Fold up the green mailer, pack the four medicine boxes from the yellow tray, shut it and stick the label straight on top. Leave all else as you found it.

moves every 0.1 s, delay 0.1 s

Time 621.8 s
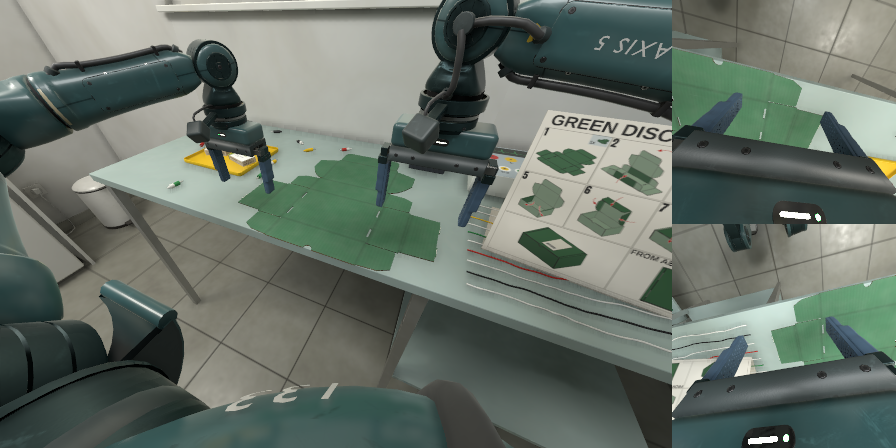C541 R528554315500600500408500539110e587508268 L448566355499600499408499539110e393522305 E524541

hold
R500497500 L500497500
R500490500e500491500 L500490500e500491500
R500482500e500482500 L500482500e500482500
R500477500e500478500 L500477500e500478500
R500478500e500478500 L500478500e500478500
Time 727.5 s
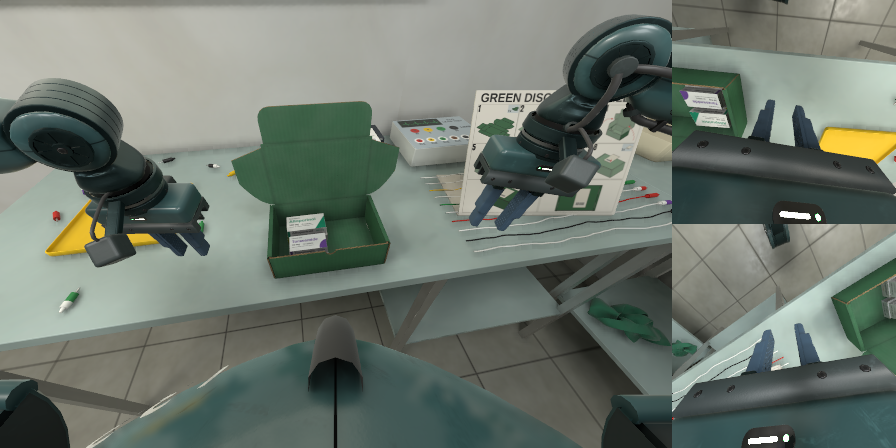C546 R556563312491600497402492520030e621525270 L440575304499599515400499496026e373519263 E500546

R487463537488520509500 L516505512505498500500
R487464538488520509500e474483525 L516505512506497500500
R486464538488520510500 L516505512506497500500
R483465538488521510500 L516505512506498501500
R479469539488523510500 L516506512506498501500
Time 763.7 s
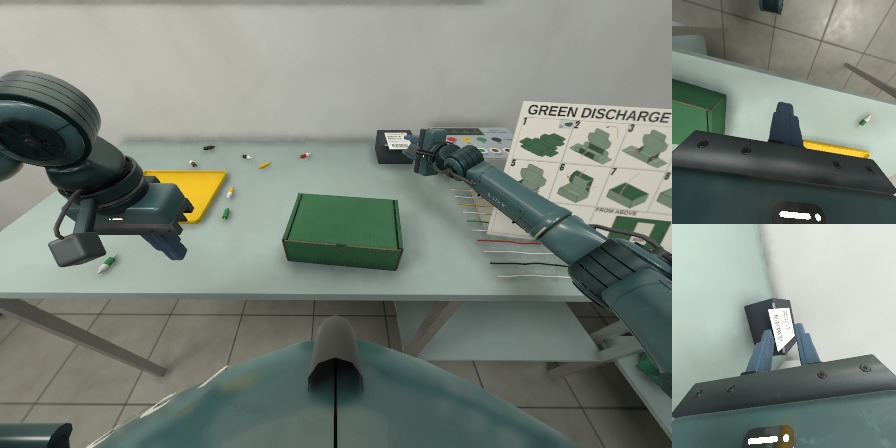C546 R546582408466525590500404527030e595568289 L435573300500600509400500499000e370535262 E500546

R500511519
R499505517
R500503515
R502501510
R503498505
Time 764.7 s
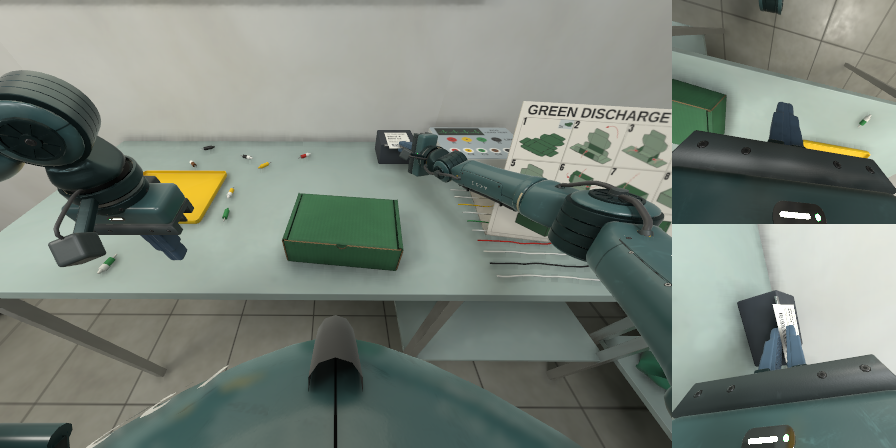C546 R547588419466523591500403524004e585554299 L435573300500600509400500499000e370535262 E500546

hold
hold
R499494497
R498485494
R500472488e517516486
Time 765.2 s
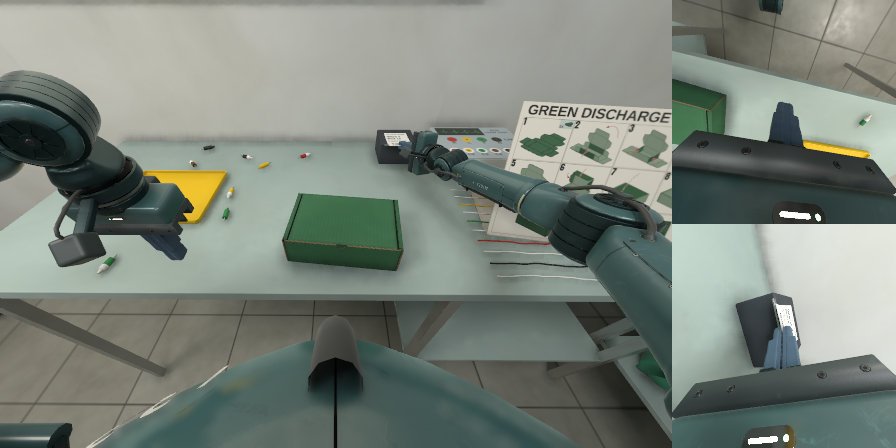C546 R546585419466523591500403524000e586555298 L435573300500600509400500499000e370535262 E500546

R501464483
R502459481
R500462481
R499477488
R500493496
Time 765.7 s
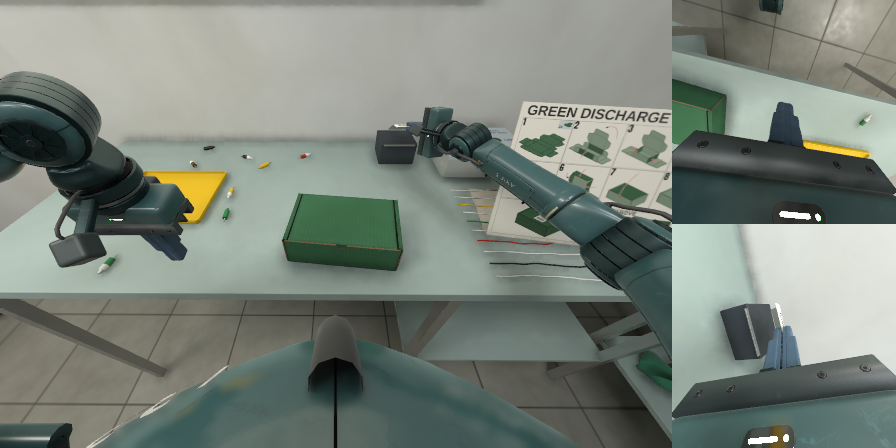C546 R547566409466523591500403524000e597560291 L435573300500600509400500499000e370535262 E500546

R500500500
hold
hold
hold
R481501486501495500500
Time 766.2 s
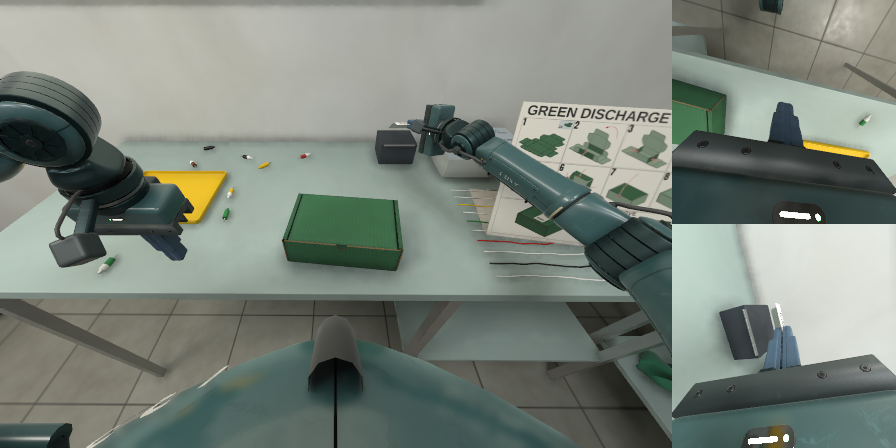C546 R547566409466523591500403524000e598559291 L435573300500600509400500499000e370535262 E500546

R462501472502491500500
R456501467502489501500
R456501468502489501500 L501499504
R456502468502489500500 L506496523503498498500
R456502467502488500500 L511492543506496495500
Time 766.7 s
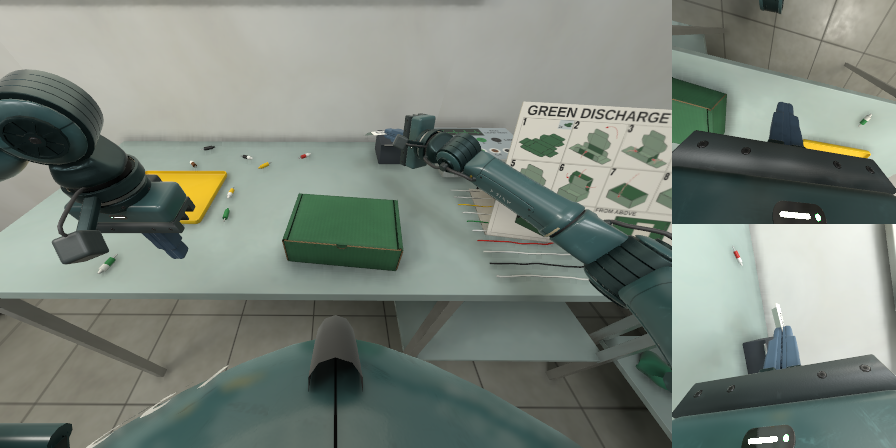C546 R527566394450519585497402521000e599565288 L435573302500600509400500499000e370535263 E500546

R456502467502488501500 L513491552507495494500
R456501466502488501500 L513491554507495494500
R456501466501489501500 L513490553507495495500
R457501467501489500500 L513490553508495495500
R457502467502488500500e492504504 L513490554508496494500e518497522
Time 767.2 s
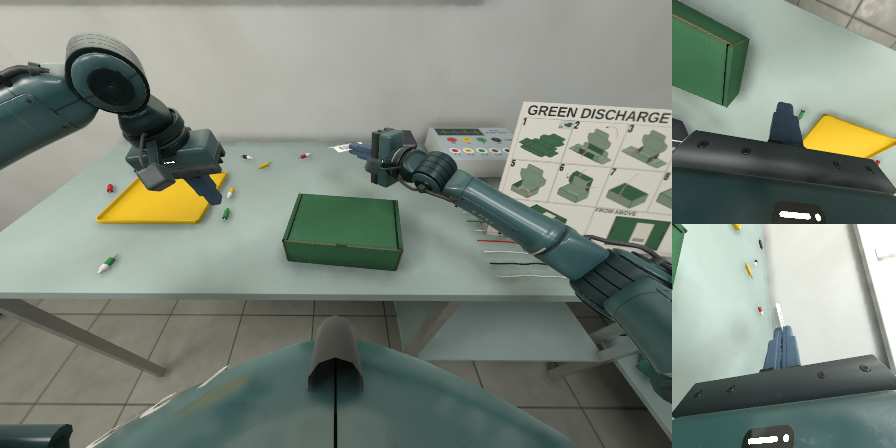C546 R500567373432516571494401516000e595571286 L443568334509597524401512489000e380536278 E500546

R457502466502488501500e490504505 L513490554508496494500e519496521
R456501466502489501500e487506505 L513489554508495495500
R459501468502490500500e486506505 L512490550507495495500
R476501481501493500500e492502504 L507494531
R493500494 L502498510502499499500
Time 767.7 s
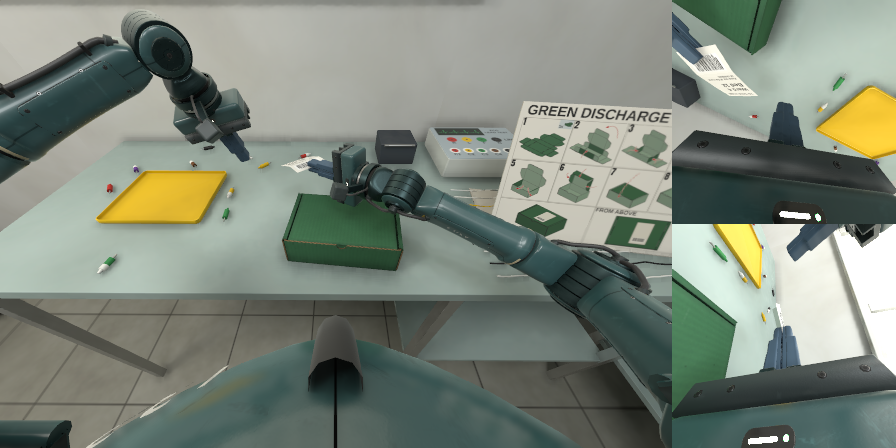C546 R480567356420513558492401511000e590573288 L449563359515593535404522484000e389535288 E500546

R500499499
hold
hold
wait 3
L501500499
hold
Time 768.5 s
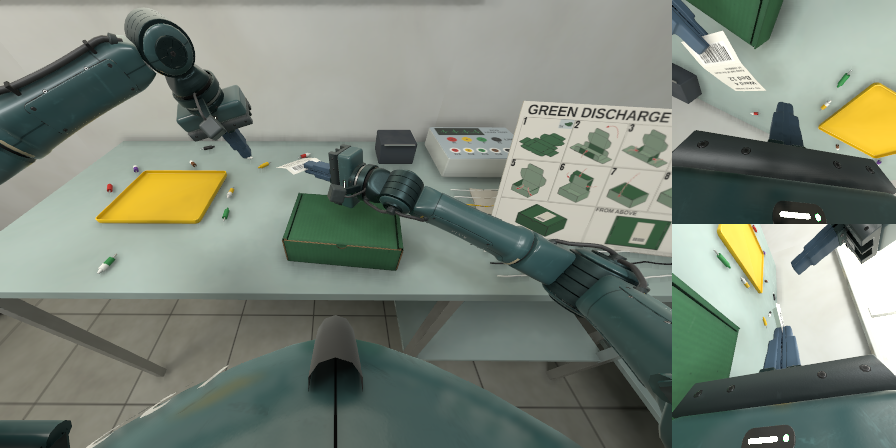C546 R480567356419513557492401511000e590573289 L449563359515592536404522484000e390535289 E500546

L500500500
hold
B499501498
B498504494
R500500500 B496509487
B494513480
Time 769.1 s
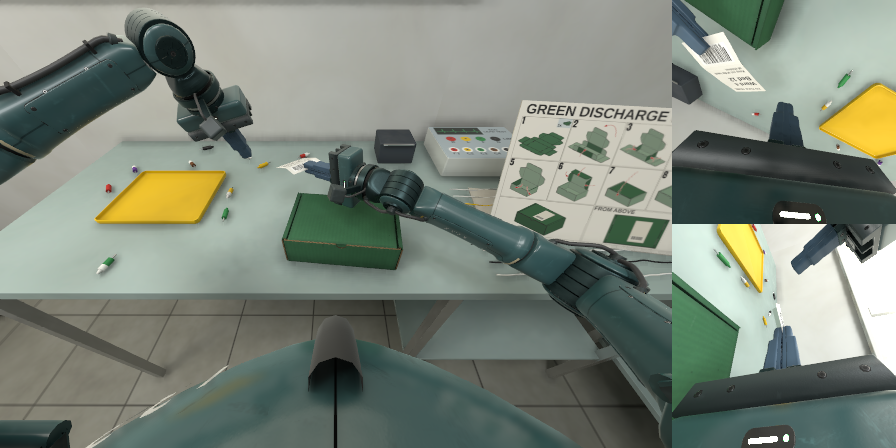C546 R480567356419513557492401511000e589573289 L449563359515592536404522484000e390535289 E500546

B492517473
B490522468
B488526462
B487528457
B487531453
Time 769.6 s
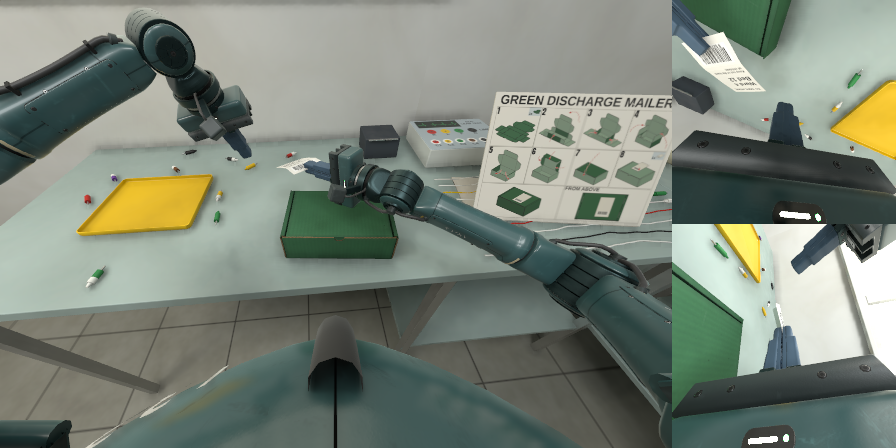C546 R480567356419513557492401511000e590573289 L449563359515592536404522484000e390535289 E500546

B486533450
B485535447
B484537445
B483538443
B483538443
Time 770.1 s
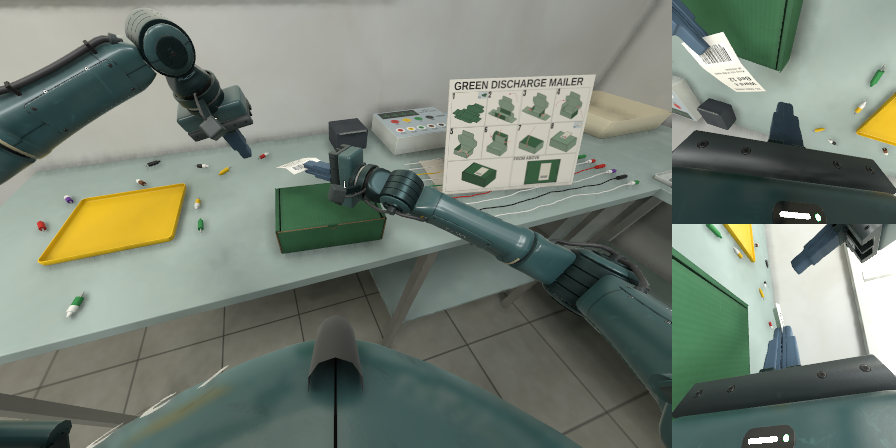C546 R480567356419513557492401511000e590573289 L449563359515592536404522484000e390535289 E500546

B484537444
B485536445
B485535447
B485533450
B487530454
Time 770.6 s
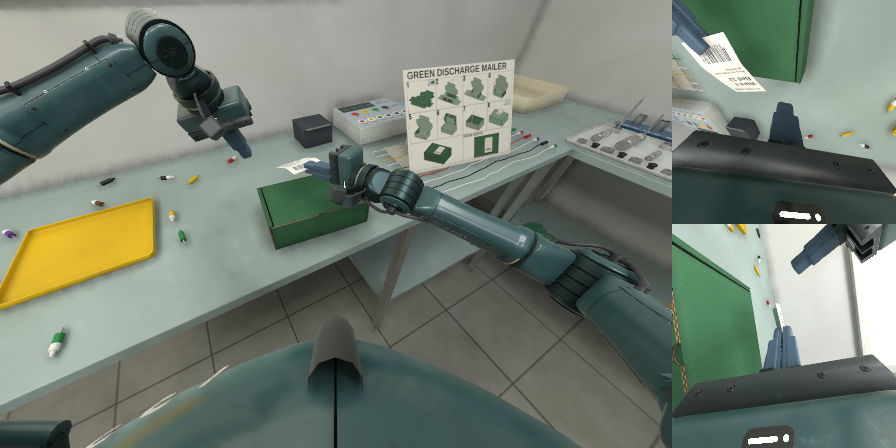C546 R480567356419513557492401511000e590573289 L449563359515592536404522484000e390534289 E500546

B488527459
B489524464
B491520469
B493516475
B494512482
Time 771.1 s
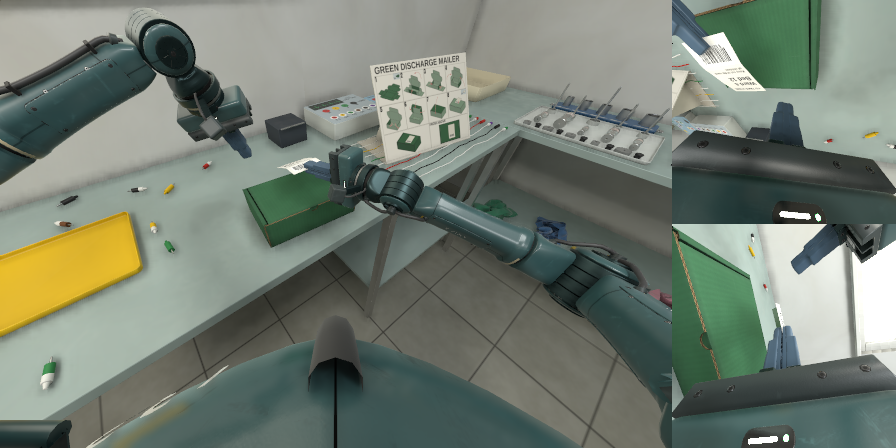C546 R480567356419513557492401511000e590573289 L449563359515592536404522484000e390535289 E500546

B496508489
B498503495
hold
hold
hold
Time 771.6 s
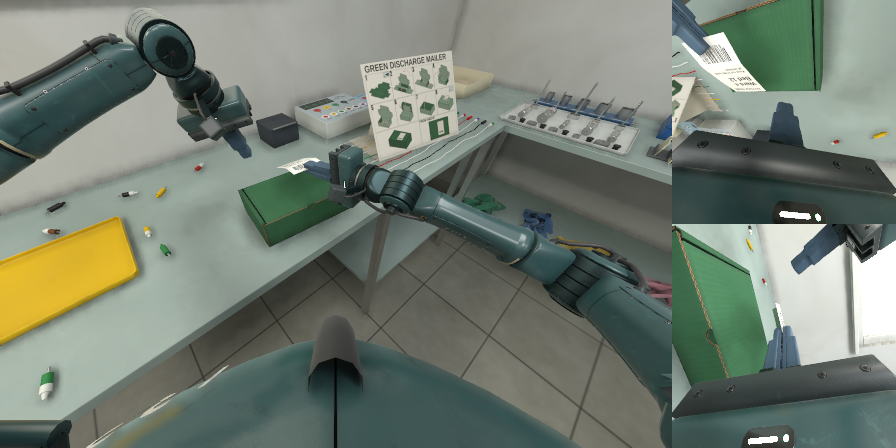C546 R480567356419513557492401511000e590573289 L449563359515592536404522484000e390535289 E500546

hold
R491514499499499499500 L510509510
R484528498498498499500 L519518520500499500500
R489531499497499499500 L522523524
R497527499497500498500 L522522523
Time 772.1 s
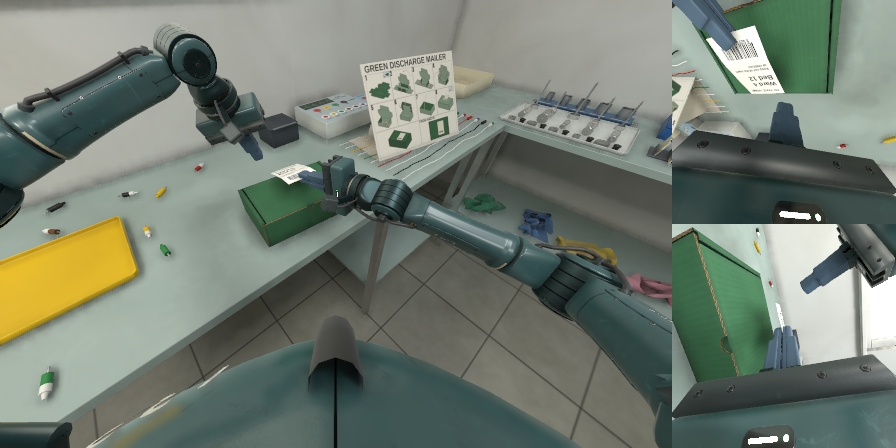C546 R476575355418515556491401513000e587576289 L454568365515592536404522483000e394536292 E500546

R500523498497500498500 L521521520501499499500
R501521498498500498500 L519522518
R501512499499500499500 L515524514
L513523511
R500500500 L508526506
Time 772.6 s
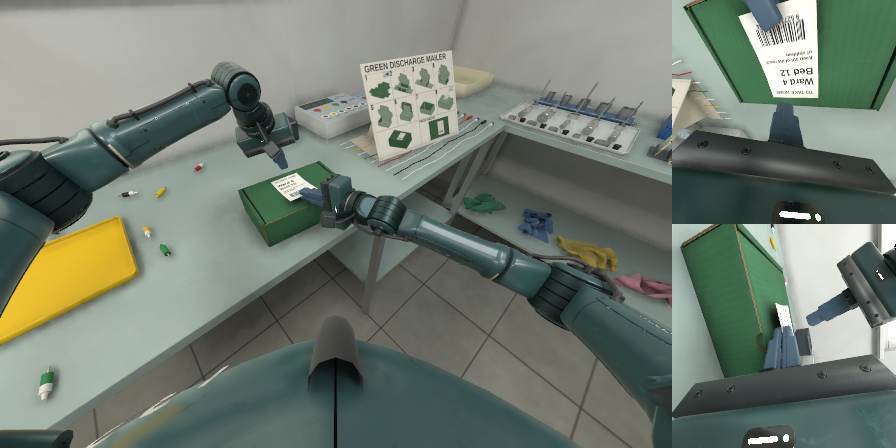C546 R476585355419519555488402517000e586579287 L464581375515592536404523482000e406541299 E500546

L503526502
R500500500 L499517500
hold
hold
R500499500500500500510
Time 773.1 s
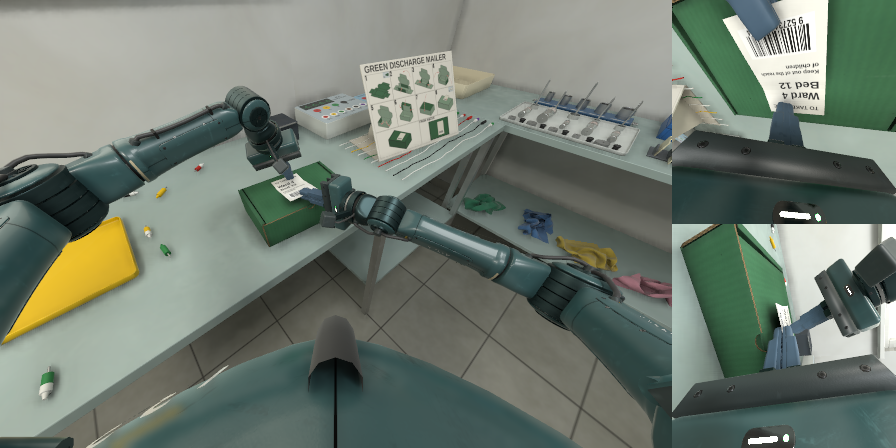C546 R476585355419519555488402517000e585579287 L466588376516592537404523483000e408546300 E500546

R502497498500500500509
R507497490
R515498484 L499502500
R527495490 L499492499e499491501
R536490502500499500532 L502482495
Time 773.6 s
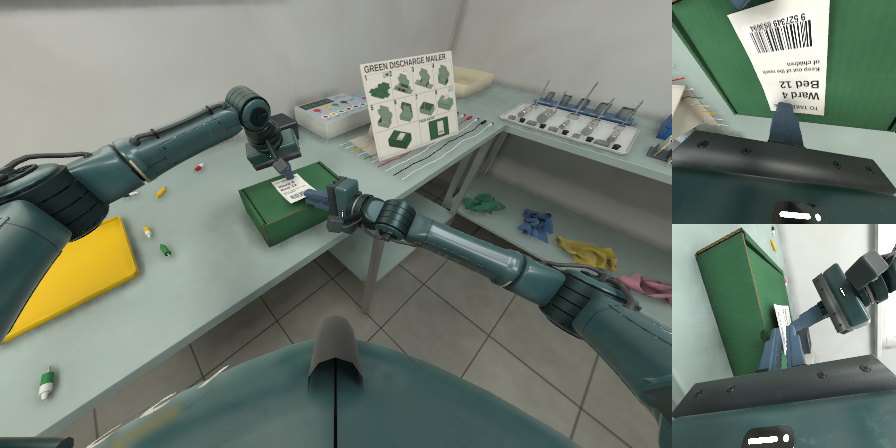C546 R480583351419519555488402517008e589580284 L466588376516592537404523482000e408546300 E500546

R539484513 L510485484
R538479521 L517497475
R530476523 L512509482
R521475523 L505516494
R516475522 L501516499
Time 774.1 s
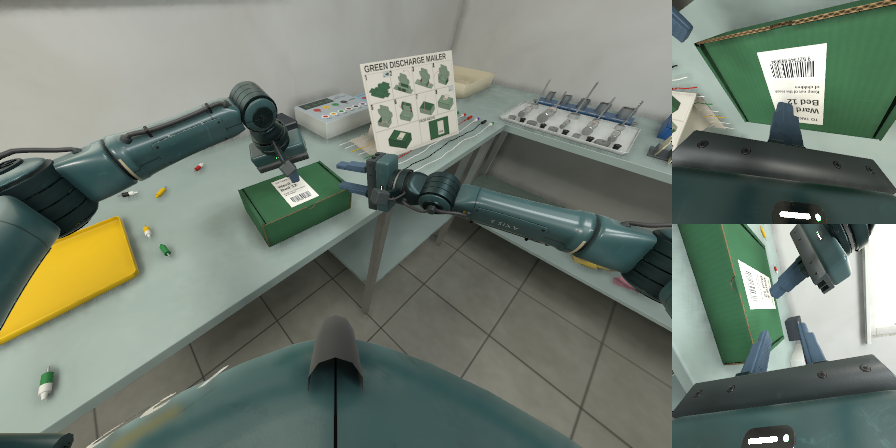C546 R499573359418519554488402517040e605558285 L471586368515592537404523482000e406543299 E500546

R516475522e497433513 L501509499
R516475521e492436508
R514480518 L501500499
R509489511 L501489498
L505481493
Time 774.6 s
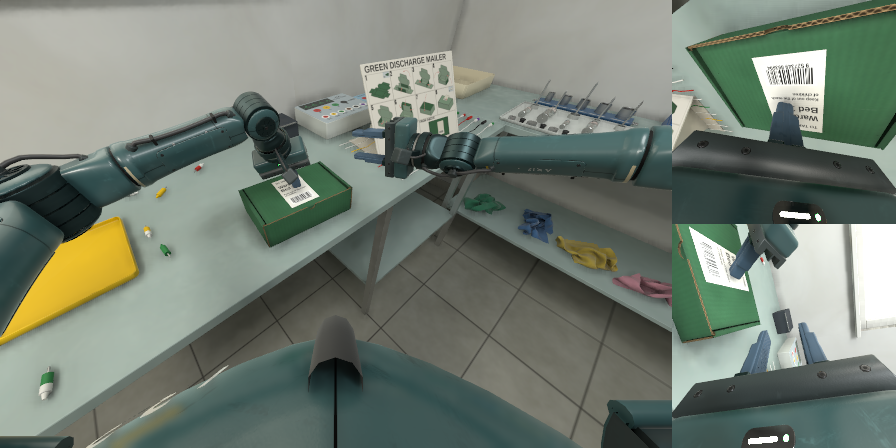C546 R507561370418520554488402517040e603526290 L472588367515592537404523482000e406545299 E500546

L513487482
L517500476
L511515484
L504520495
L501513499
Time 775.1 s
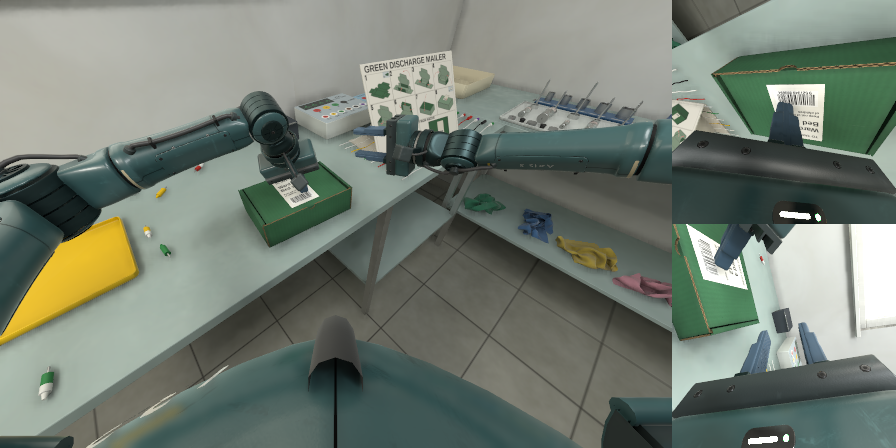C546 R507561371419520554487402517040e603524291 L477587359515592537404523482000e406545299 E500546

L500503500
R500500500
hold
L500497500
L499479499e500485502
L495461497500500500540
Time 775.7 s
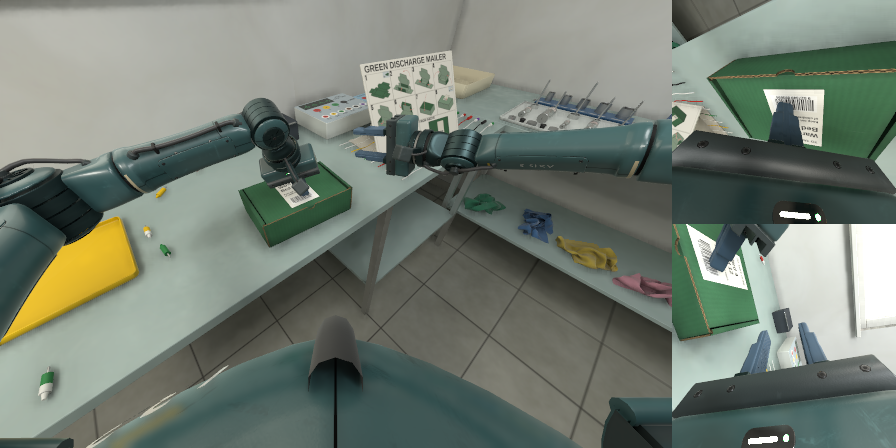C546 R507561371419520554487402517040e603524290 L477587359515592536404523482000e406546299 E500546

L486459490
L477466483
L471473479
L468478476
L467480475
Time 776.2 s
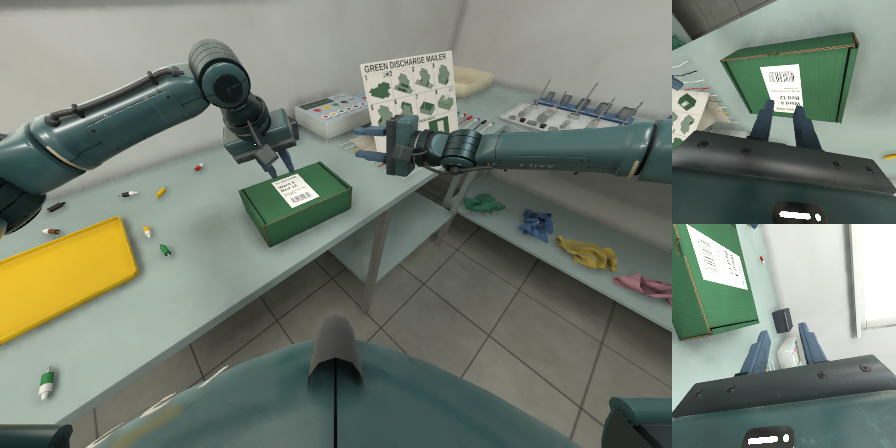C546 R507561371419520554487402517040e603524290 L466568351515592537404523482033e397537294 E500546

L466479476
L466479476
L470483478
L484491488
L496497497
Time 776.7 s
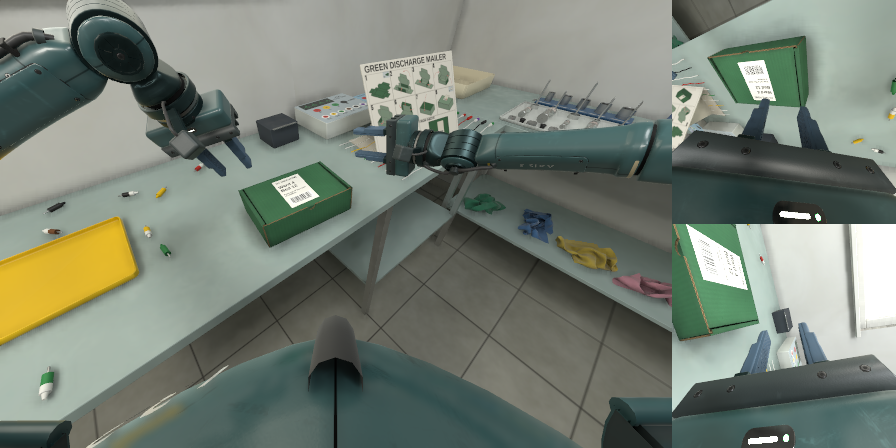C546 R507561371419520554487402517040e603524291 L449558339516592537404524482040e382534281 E500546

hold
hold
hold
L500501500500500501500
hold
L500500500
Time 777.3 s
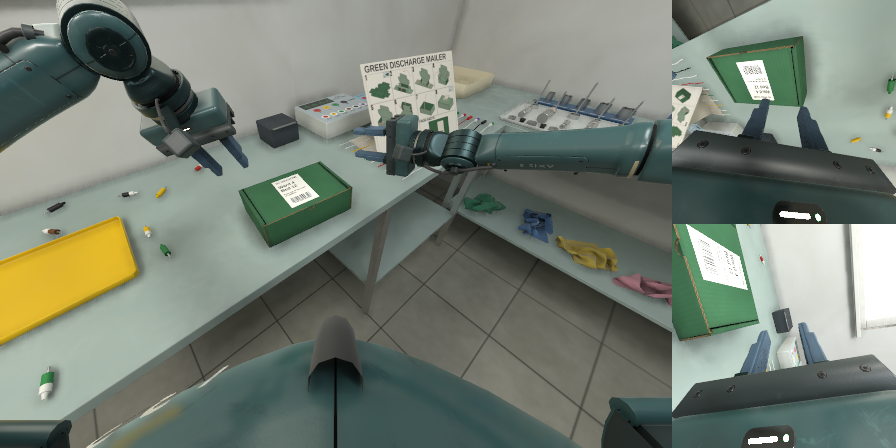C546 R507561371419520554487402517040e603524290 L449558339515592537404523482040e382534281 E500546

hold
hold
hold
hold
hold
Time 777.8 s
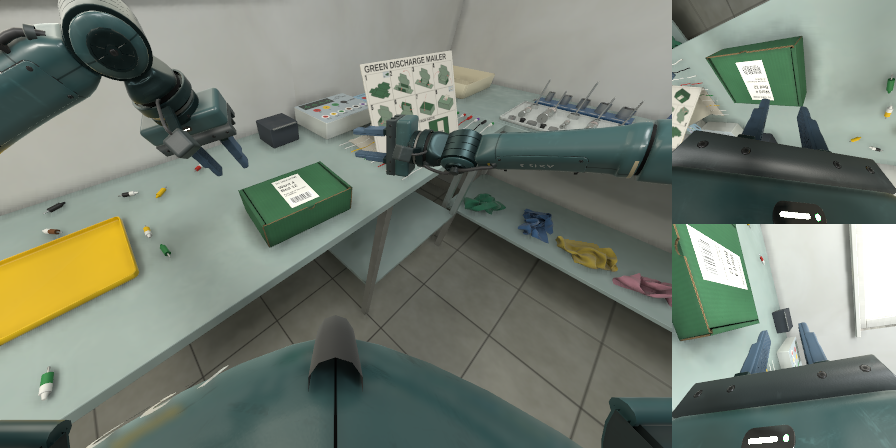C546 R507561371419520554487402517040e603524290 L449558338515592537404523482040e382534281 E500546

hold
hold
hold
hold
hold
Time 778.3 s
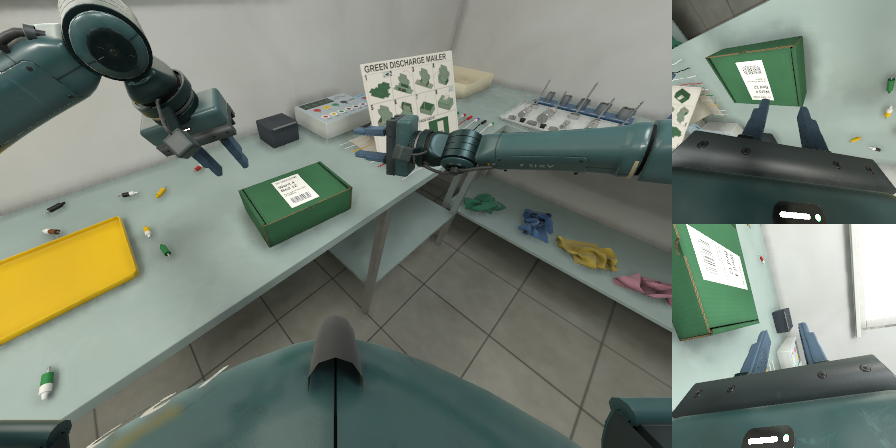C546 R507561371419520554487402517040e603524290 L449558339515592537404523482040e382534281 E500546

done
